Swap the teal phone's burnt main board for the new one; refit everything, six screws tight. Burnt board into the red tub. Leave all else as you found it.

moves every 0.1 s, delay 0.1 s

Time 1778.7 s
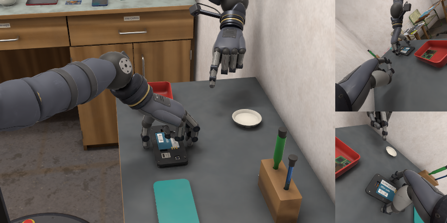C534 R503649443501600501599499513080t515499624i524594626m507595626r490540566l478539559e431582375 L536638490493594466519534592000t532422594i529390621m505459564r490462559l478463555e484560544

hold
R500492500
R500485500e505494495
R500482500
R499484501
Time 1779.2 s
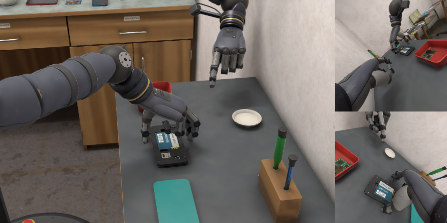C534 R503644443501600501599499513080t515499624i524594626m507595626r490540566l478539559e432581374 L536638490493594466519534592000t532422594i529390621m505459564r490462559l478463555e484560544

R500490500
hold
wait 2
R500501499t500509500i500493499m500492499
R500503499t500513500i500490499m500489499
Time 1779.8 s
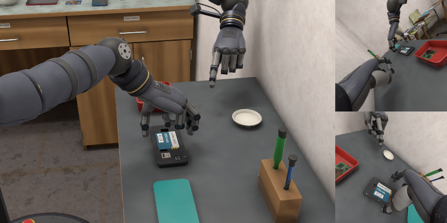C534 R503641443501600501599499513080t515499624i524594626m507595626r490540566l478539559e433580373 L536638490493594466519534592000t532422594i529390621m505459564r490462559l478463555e484560544

R500504498499499500500t500513500i500489500m500488500
R500504499t500512500i500487500m500488500
R500504498t500501500i500497500m500499500
R500504499500500501500t501510499i500494499m500496499r500501498l501501499
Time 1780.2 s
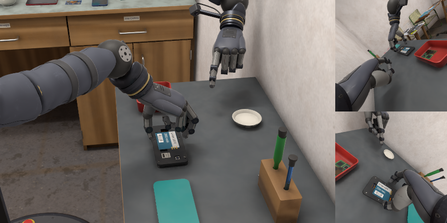C534 R503642443501600501599499514054t515513624i524582625m507582625r490540566l478539559e433580373 L536638490493594466519534592000t532422594i529390621m505459564r490462559l478463555e484560544

R501504498t500502500i500496500m500495500r500501500l501500500
R501504499499499500500t500503500m500495500r500500501
Rt500501501m500496501l500500501
R499500500500500500500t501509499i500497500m500497500r500500499l500500499
